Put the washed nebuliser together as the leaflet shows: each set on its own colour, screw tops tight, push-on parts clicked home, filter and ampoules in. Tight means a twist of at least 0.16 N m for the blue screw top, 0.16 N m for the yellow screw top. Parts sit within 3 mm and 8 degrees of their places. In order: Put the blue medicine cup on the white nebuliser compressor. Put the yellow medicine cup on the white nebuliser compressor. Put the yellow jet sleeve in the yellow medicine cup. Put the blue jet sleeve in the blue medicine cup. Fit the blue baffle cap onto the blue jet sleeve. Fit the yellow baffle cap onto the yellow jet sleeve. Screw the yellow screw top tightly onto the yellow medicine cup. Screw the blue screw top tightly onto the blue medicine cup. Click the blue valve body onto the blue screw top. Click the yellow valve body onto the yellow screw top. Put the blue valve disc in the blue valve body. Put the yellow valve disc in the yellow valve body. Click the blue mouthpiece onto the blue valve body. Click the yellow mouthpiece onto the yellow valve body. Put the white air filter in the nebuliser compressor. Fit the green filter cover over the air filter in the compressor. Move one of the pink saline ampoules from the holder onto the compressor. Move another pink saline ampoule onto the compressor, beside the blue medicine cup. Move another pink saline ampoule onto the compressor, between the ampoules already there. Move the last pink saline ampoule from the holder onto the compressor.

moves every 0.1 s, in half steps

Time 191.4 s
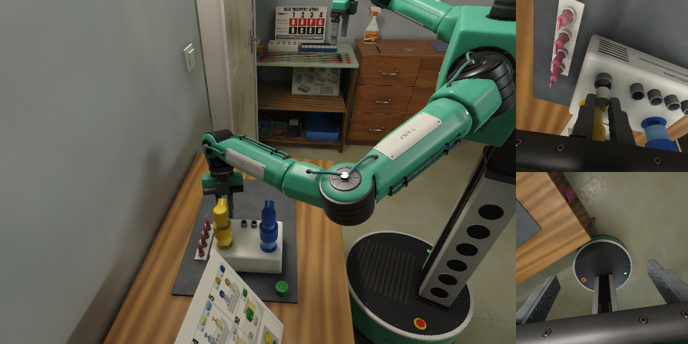C539 R567580533500600500549500587110e626553600 L471666401503594466600500510017e540606360

L502514502
L502514502
L502514502
L504512499
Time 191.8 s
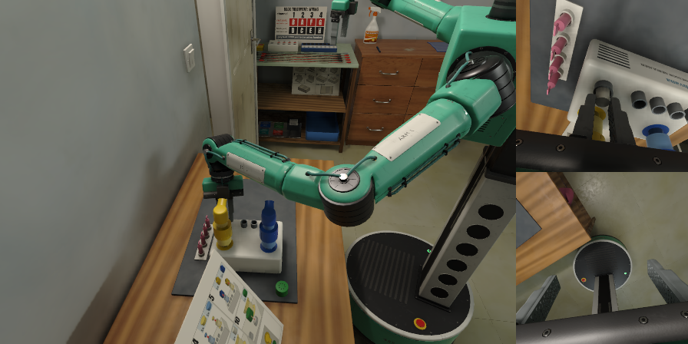C539 R567580533500600500549500587110e626553600 L470670401503594466600500510017e540608361

L504510499
hold
hold
hold
